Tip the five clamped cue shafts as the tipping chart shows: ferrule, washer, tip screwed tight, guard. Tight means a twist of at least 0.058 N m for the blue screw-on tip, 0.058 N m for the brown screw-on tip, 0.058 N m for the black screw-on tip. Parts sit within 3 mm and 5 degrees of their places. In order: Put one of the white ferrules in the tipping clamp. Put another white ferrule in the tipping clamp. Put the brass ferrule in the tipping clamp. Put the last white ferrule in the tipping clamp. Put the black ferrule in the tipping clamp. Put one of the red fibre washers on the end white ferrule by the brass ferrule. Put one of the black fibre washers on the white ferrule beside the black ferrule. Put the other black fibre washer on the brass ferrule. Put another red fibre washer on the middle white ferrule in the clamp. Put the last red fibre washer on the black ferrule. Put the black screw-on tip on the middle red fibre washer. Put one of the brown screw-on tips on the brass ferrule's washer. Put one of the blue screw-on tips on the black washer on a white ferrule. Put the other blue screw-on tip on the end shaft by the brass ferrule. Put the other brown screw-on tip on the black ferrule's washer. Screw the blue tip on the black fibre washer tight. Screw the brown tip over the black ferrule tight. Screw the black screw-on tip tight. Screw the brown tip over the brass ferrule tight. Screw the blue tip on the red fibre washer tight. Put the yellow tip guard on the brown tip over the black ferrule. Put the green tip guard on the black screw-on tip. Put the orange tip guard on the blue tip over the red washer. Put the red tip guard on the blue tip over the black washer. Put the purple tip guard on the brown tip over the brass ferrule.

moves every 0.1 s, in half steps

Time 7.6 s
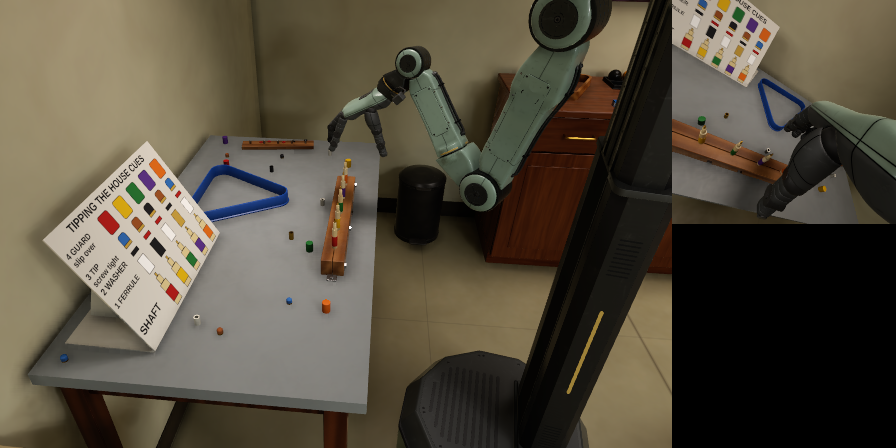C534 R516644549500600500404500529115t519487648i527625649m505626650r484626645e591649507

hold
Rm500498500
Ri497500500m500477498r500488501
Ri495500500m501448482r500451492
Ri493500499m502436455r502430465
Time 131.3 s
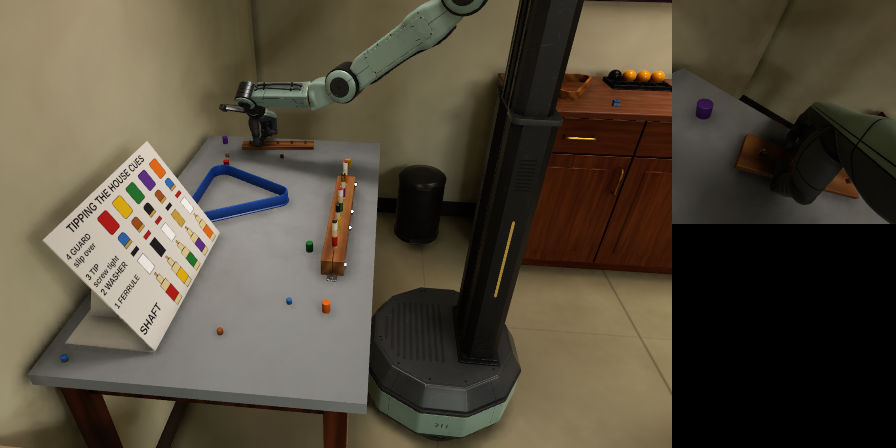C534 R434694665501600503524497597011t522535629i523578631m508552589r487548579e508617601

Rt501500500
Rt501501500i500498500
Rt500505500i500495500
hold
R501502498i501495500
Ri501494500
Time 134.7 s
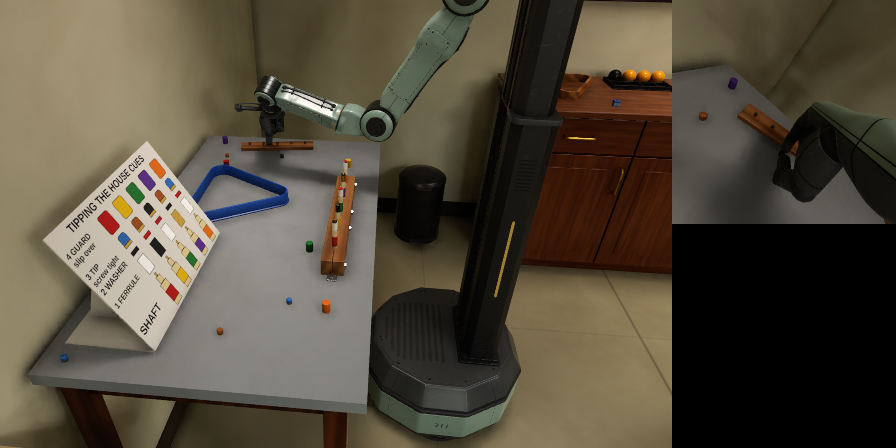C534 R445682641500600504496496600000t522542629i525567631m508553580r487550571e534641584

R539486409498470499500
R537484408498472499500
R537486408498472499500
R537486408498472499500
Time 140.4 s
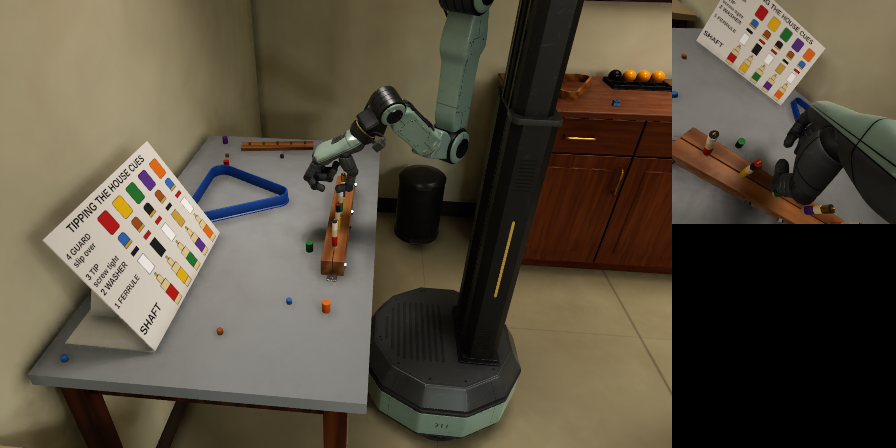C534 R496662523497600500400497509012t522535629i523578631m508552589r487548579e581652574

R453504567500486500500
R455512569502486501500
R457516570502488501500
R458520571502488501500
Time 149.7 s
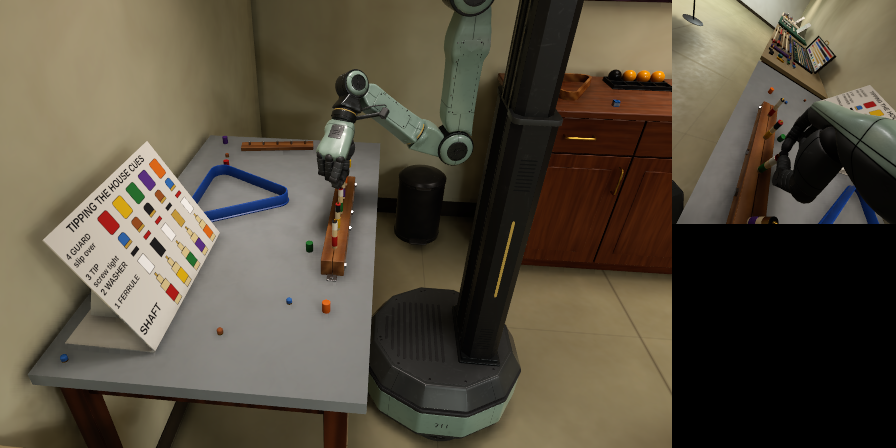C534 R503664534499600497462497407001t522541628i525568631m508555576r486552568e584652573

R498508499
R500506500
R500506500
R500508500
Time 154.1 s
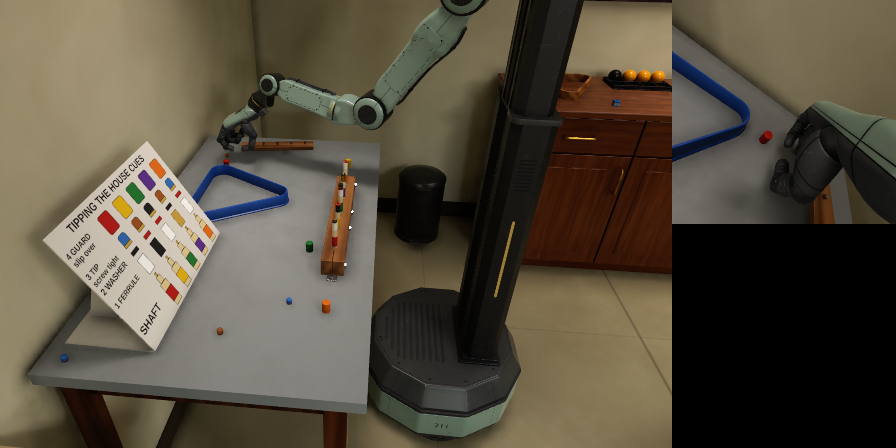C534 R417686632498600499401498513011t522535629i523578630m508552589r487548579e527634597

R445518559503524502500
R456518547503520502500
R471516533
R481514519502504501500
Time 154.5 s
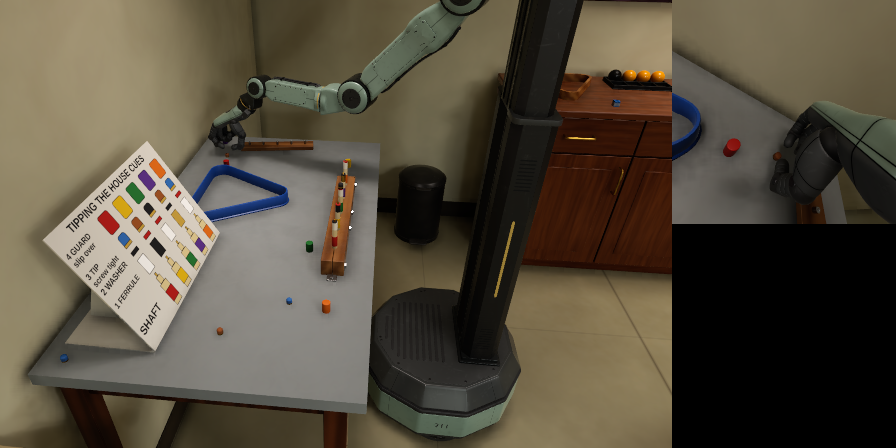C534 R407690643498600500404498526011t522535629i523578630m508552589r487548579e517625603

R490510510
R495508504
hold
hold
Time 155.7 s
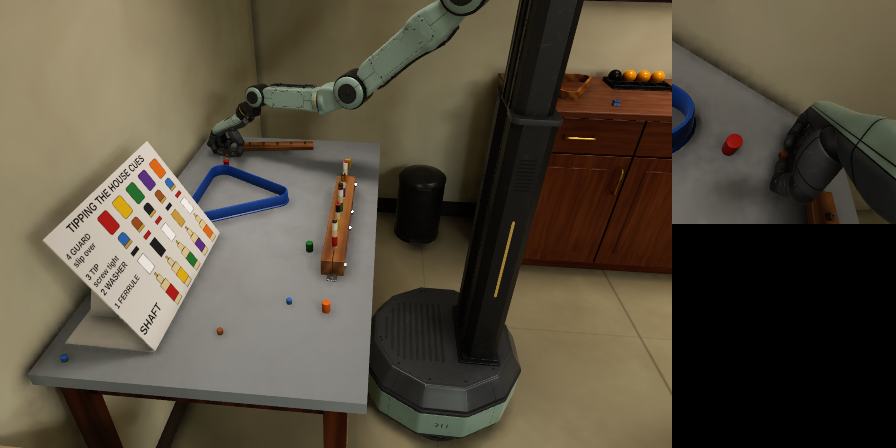C534 R406697643497600501404497527011t522535629i523578630m508552589r487548579e514622603

R500504500
hold
hold
Rt500503500i500497500
Rt500504500i500495500
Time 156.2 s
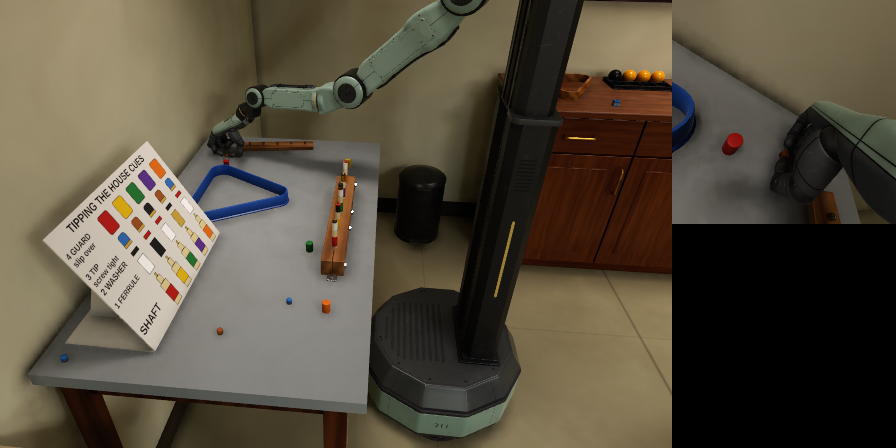C534 R406698643497600501404496527010t522535629i524578630m508552589r487548579e514622603

Rt500504500
Ri500495500
Ri500495500
Rt500501500
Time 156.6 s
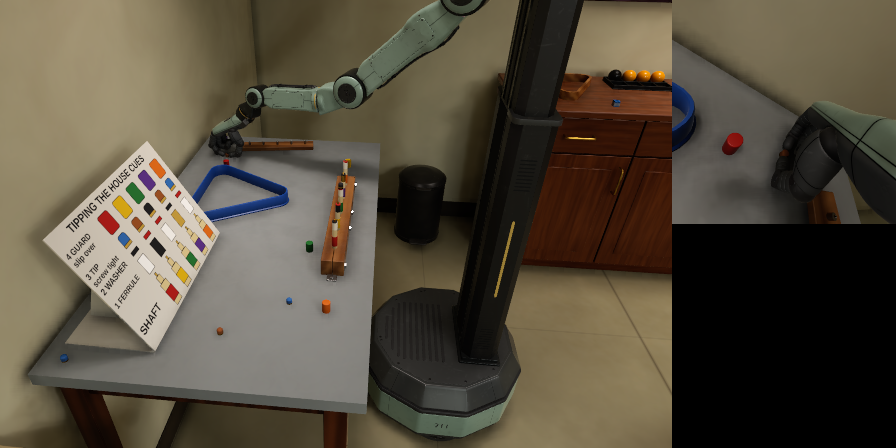C534 R406698643497600501404496527003t522539628i524571630m508552589r487548579e514622603

Rt500502500i501495500
Rt500503500i501495500
Rt500500499i500499500
Rt500503498i500499498m500500498r500500498
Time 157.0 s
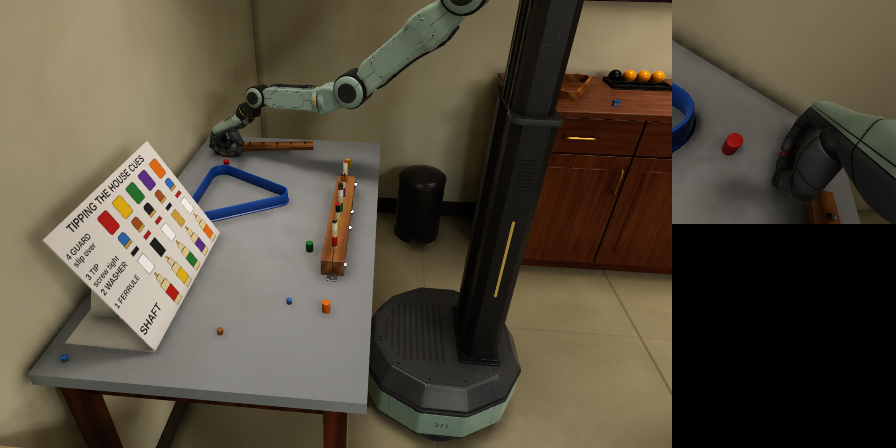C534 R406697643497600501404496527001t522540629i525568631m508552589r487548579e514622603

Rt501504497i501497497m500499496r500500496
Rt501504498i501497498
Rt501505499i501496499m500500496r500500496
Rm500500496r500500497
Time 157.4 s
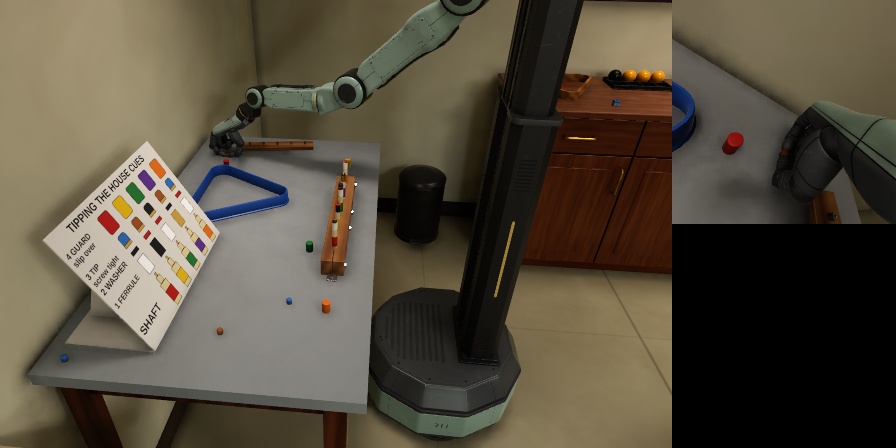C534 R406698643497600501404497527000t522541627i525568630m508551585r487548575e514622603

Rm500500496r500500497
Ri500495498m500500496r500501497
Rm500500496r500501497
R506492502
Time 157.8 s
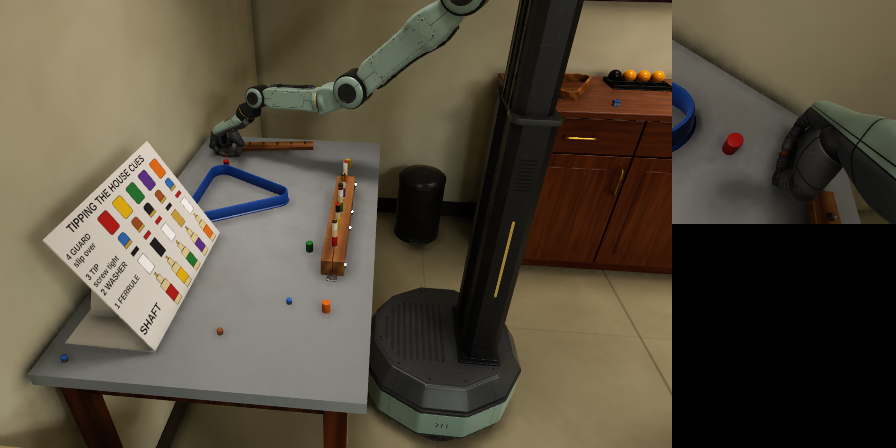C534 R406698643497600501404496527000t522541628i525568630m508552580r487549571e514622603

R516478505i501496498m500501497r500501497
R533468509500502500500
R552466513500508500500
R570472516500512500500m500502499r499502499
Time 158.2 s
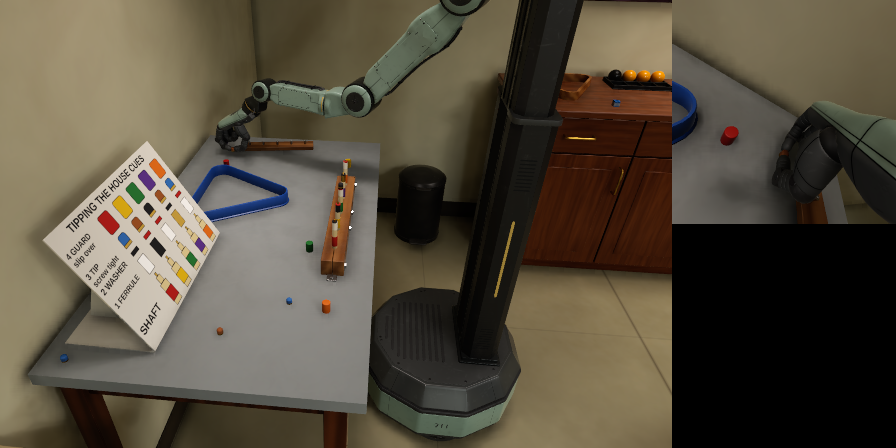C534 R413692645496600502405496530000t522541628i525568630m508553577r487550568e522630601

R585476520498514499500
R594478524498516499500
R597480526498516499500
R598482525500516497500
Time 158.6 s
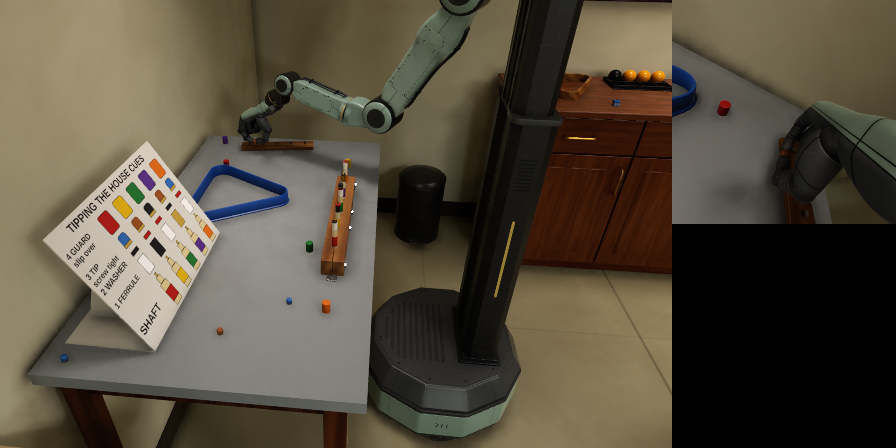C534 R430687649496600502408495539001t522541628i525568630m508554576r486552567e538640597

R597482523500518497500
R597482523500518497500
R596482525500518497500
R597482526500518497500
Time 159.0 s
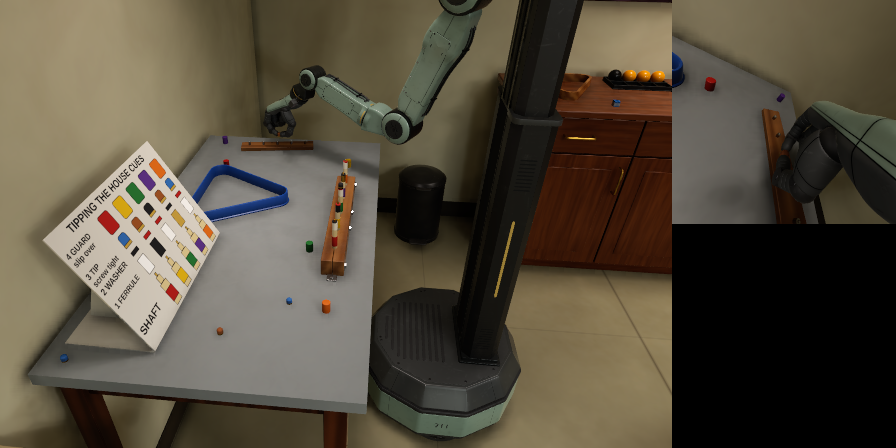C534 R454682655496600502415496552001t522541628i525568630m508554576r486552567e552646593

R597480526498518499500
R597480523498516499500
R597478523500516497500
R596478525500518497500
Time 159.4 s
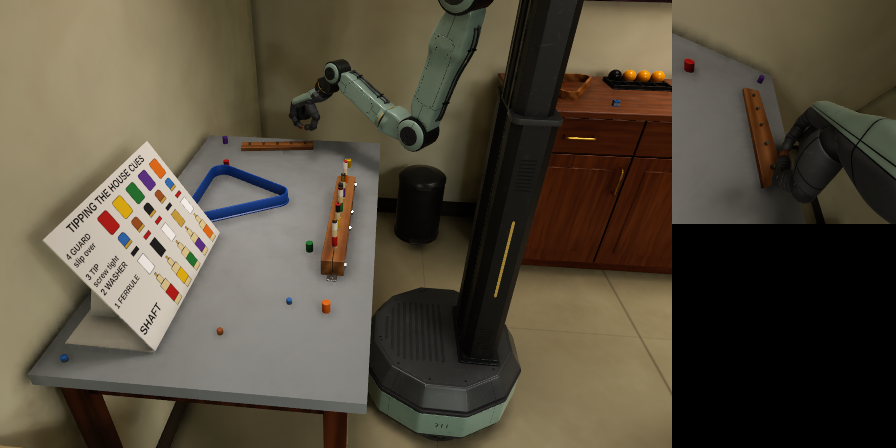C534 R475678661497600502422496563001t522541628i525568630m508554576r486552567e563650588

R596478525501518498500
R597478523501518498500
R597478523500518497500
R596478525500518497500
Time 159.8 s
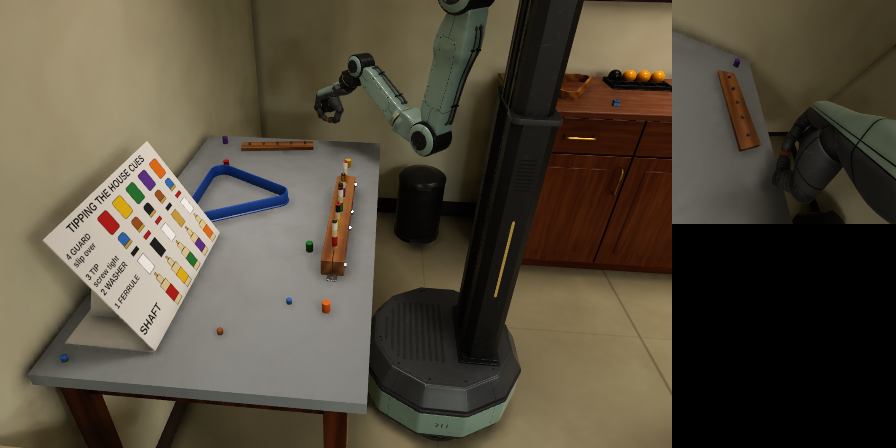C534 R497673666497600503432496573001t522541628i525568630m508554576r486552567e571651583

R596478525500518497500
R597478523500518497500
R596478525500518497500
R597478523498518499500
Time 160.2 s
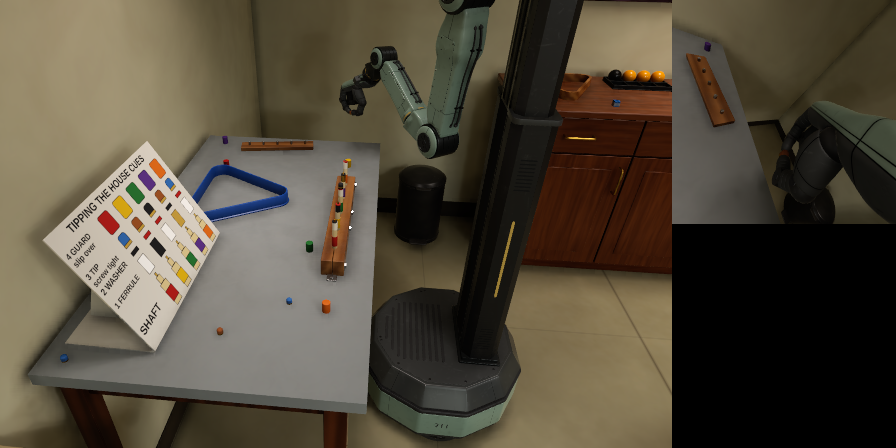C534 R518668671498600503442496582001t522541628i525568630m508554576r486552567e575652580

R596478525500518500500
R597478526501518498500
R596478525500516497500
R596478525500518497500
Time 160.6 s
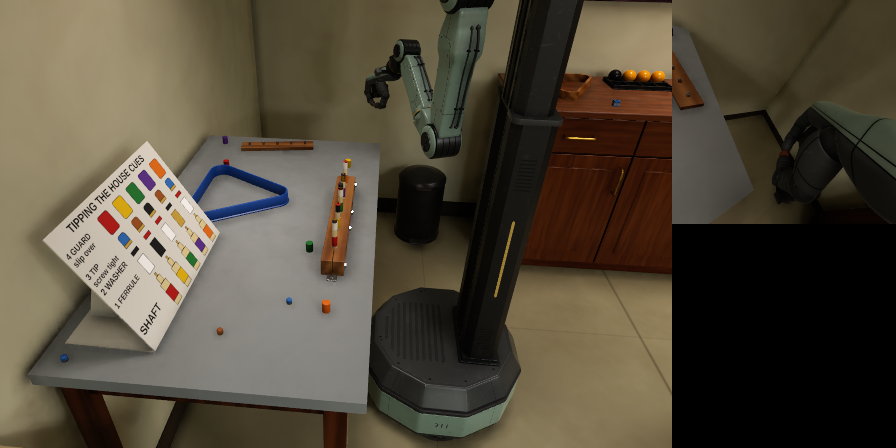C534 R539663677497600503453496588001t522541628i525568630m508554576r486552567e577652580

R597478526500518497500
R598478525500518497500
R598478525500518497500
R590480523500516497500
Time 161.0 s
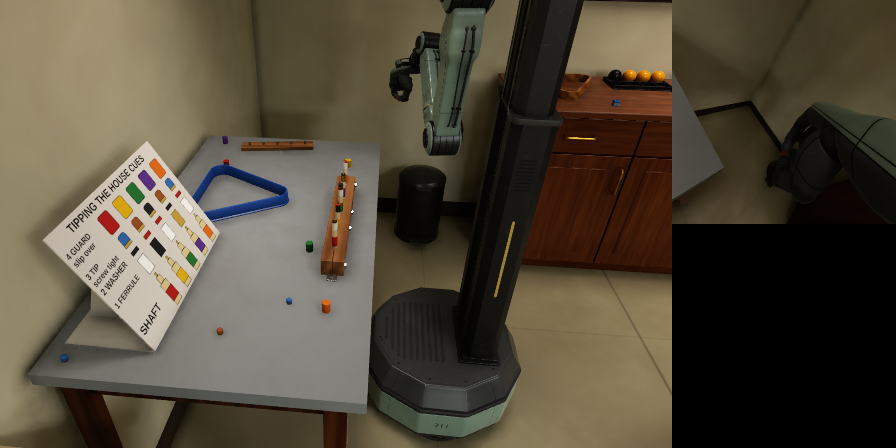C534 R560658682498600503466496594001t522541628i525568630m508554576r486552567e579652583

R576482521500514497500
R560486516501512498500
R541492512501508498500
R524494508
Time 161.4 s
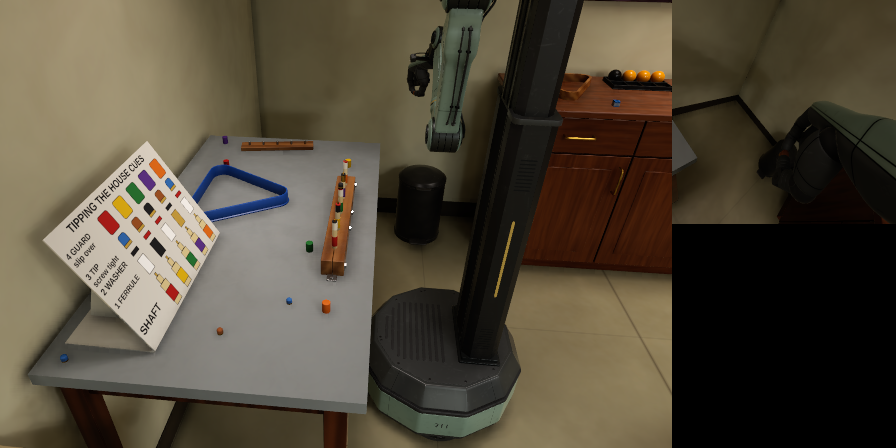C534 R574655685498600504474496596001t522541628i525568630m508554576r486552567e581651587

R510498503498502499500
hold
hold
R500498500501500498500
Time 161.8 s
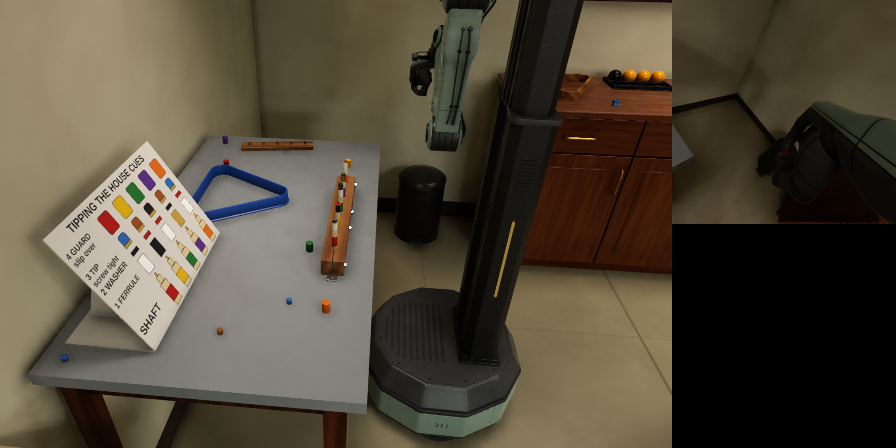C534 R575655686499600503475497597001t522541628i525568630m508554576r486552567e581651588

hold
B500500501
B500500504
B500500509
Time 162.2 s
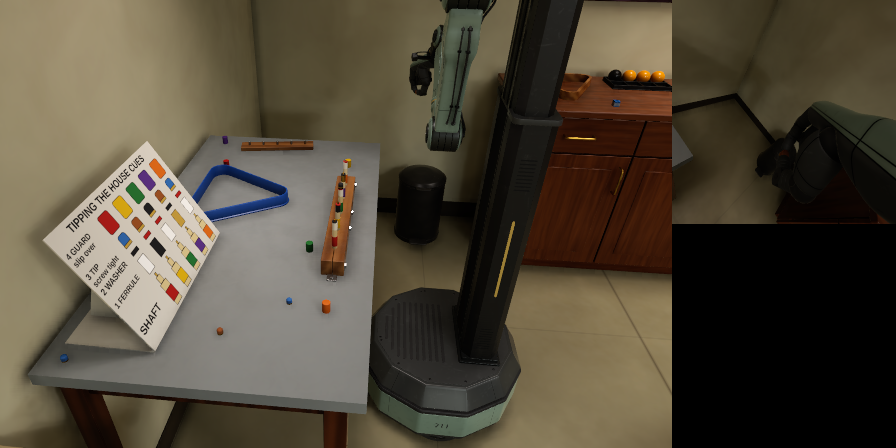C534 R575654686499600504474496597001t522541628i525568630m508554576r486552567e581651588

B500500514
B500500519
B500500524
R498500499 B500500528
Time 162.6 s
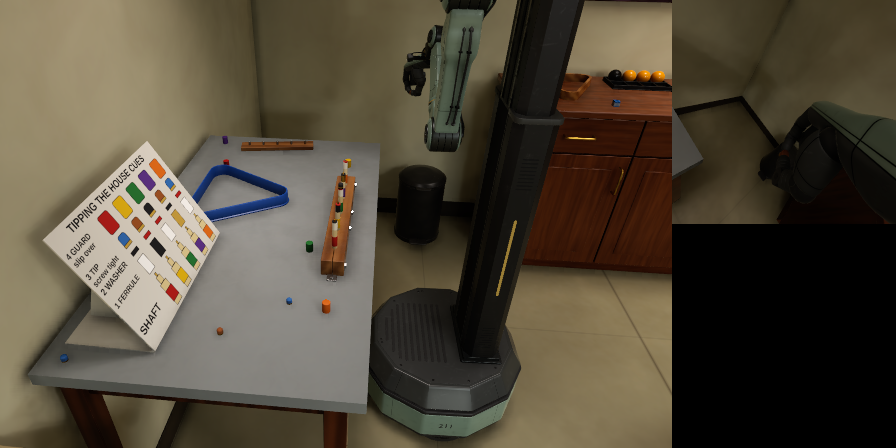C534 R568654684499600504469496595001t522541628i525568630m508554576r486552567e580651587

B500500533
B500500537
B500500541
B500500545
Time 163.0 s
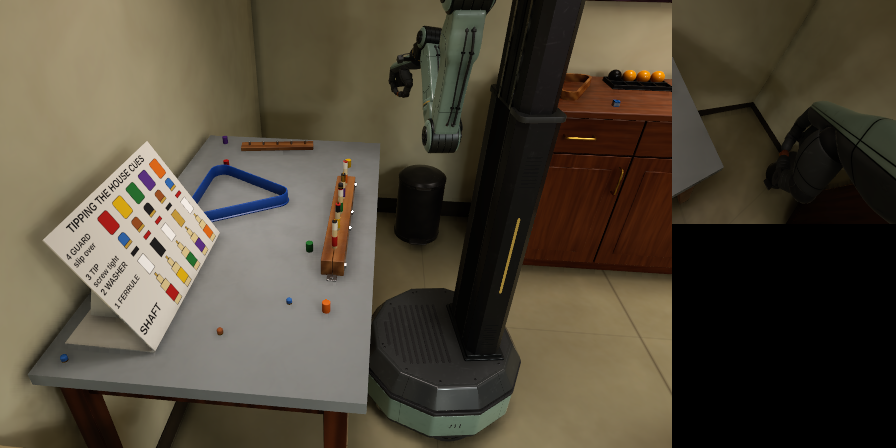C534 R556654680499600504458496591001t522541628i525568630m508554576r486552567e578651585

R498500499 B500500548
B500500551
B500500555
R500500500 B500500559
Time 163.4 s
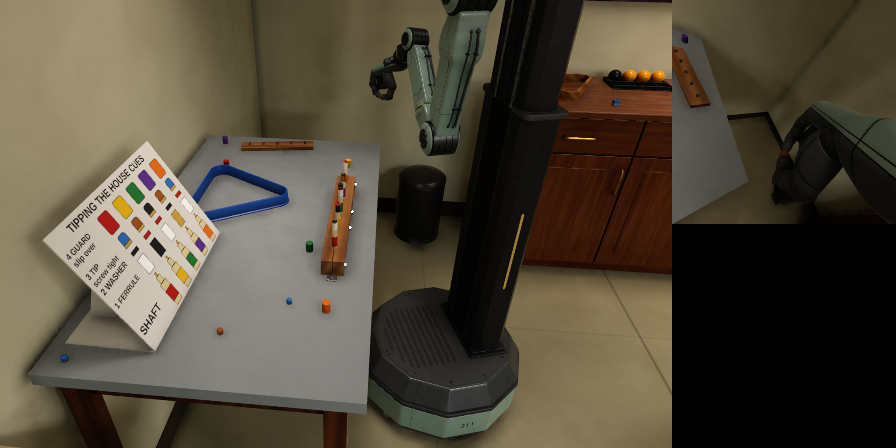C534 R539654672498600503445496583001t522541628i525568630m508554576r486552567e576651581

B500500561
B500500563
B500500565
B500500566
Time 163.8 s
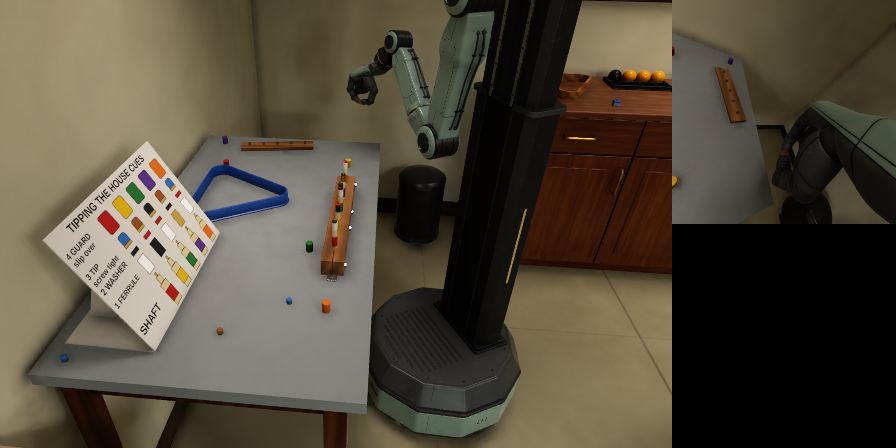C534 R520655658498600503430496571001t522541628i525568630m508554576r486552567e574651577

B500500567
B500500569
B500500570
B500500570
